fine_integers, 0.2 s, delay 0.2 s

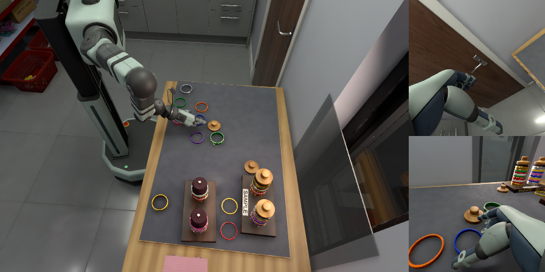R 409 -351 42, 59 43 -68, 61 -80 1, 58, tips 12 -9 104, 13 87 105, 6 37 62, -9 34 55. L 498 9 432, 0 0 -100, -100 0 0, 81, tips 13 10 103, 18 -89 104, 3 -89 105, -11 -90 102. Base. Camera 312 -1023 893, 11 55 -83, 98 -18 1
40907,-35074,4217,-25367,-8633,-11054,5838,1249,-918,10356,1286,8710,10451,554,3651,6227,-862,3399,5499,49833,851,43226,-22212,22208,36,8060,1261,1029,10332,1773,-8900,10427,337,-8949,10526,-1055,-9013,10209,0,0,0

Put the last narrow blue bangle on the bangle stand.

40955,-35105,1628,-25360,-8644,-11047,3905,1261,614,10444,1290,7471,10521,555,3653,6238,-860,3399,5509,49845,847,43214,-22208,22202,28,8060,1261,1029,10332,1773,-8900,10427,337,-8949,10526,-1055,-9013,10209,8,-3,0
